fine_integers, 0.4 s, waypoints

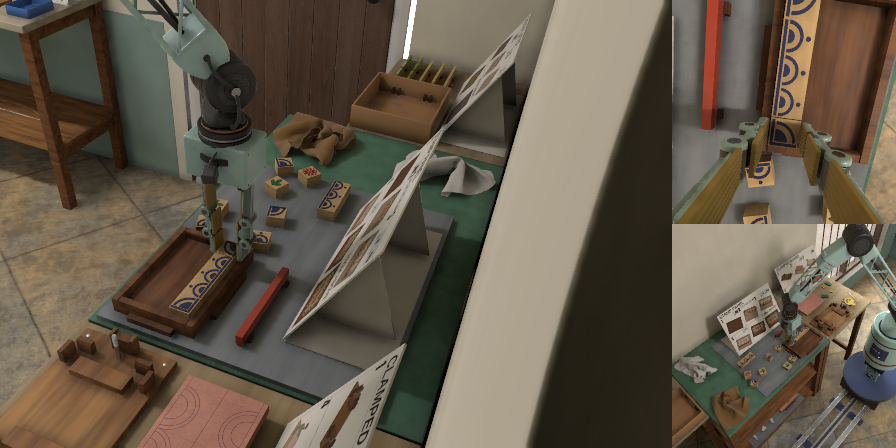R 576 -442 892, 0 0 -100, 0 100 0, 44. Base. Camera -201 -897 1645, 75 24 -61, 35 -93 7
57619,-44248,89214,-12,-31381,-27,4377,0,0,0

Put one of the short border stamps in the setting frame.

57596,-44203,89206,-11,-31387,-18,5325,10,1,0
